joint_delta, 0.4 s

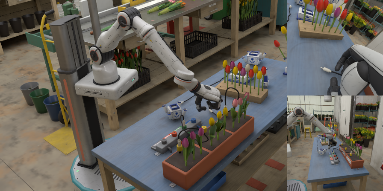R joints 16 43 90 -110 -49 102, 715 -38 35, -6 14 -99, 82 57 3, 11, tips 24 44 154, 25 90 156, 9 62 105, -14 57 94, -31 55 85. Torso joints 517. Base. Camera 1178 -1551 997, -43 77 -47, 89 44 -11

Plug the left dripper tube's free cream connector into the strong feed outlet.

R500503507517510472501t500500500i500499500m500501500r500500500l500500500 B500500500
